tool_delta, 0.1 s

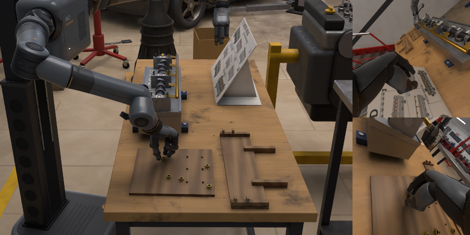R -43 829 1382, -1 100 0, 71 0 71, 21, tips 17 28 124, 25 65 125, 6 65 125, -13 40 67. L 181 630 1996, 1 100 0, -2 0 100, 20, tips 17 -29 123, 25 -65 125, 6 -65 124, -13 -40 67. Base. Camera 865, 0 45 89, 100 0 0

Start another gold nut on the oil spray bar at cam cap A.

R500500508500500500500t500500500i500500500m500500500r500500500 L500500500500500500501t500500500i500501499m500501500r500500499 B500500500
